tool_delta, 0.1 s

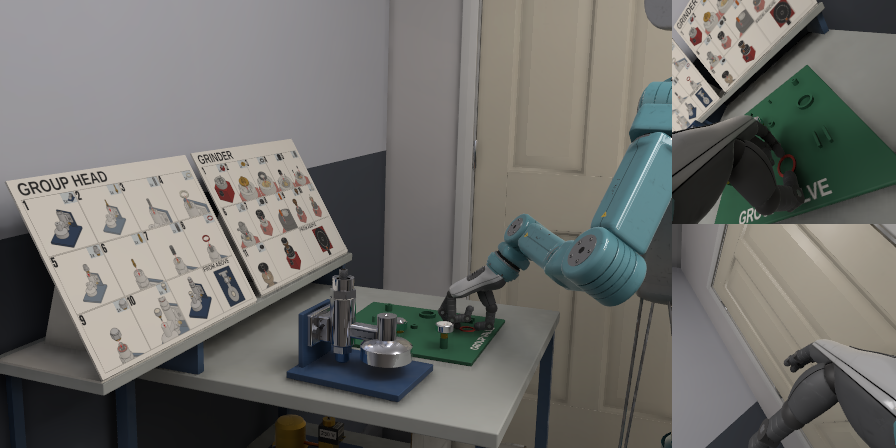R 793 122 1955, -94 1 34, 31 -32 89, 96, tips 15 -12 123, 21 106 124, 4 106 125. L 258 477 1414, 0 100 0, 99 0 -16, 14, tips 18 -26 107, 18 -66 108, 6 -44 70. Base. Camera 485, 0 19 98, 100 -1 0

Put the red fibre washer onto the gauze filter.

R500500500 L499500488500500500486t500498498i501505498m500500497 B500500500
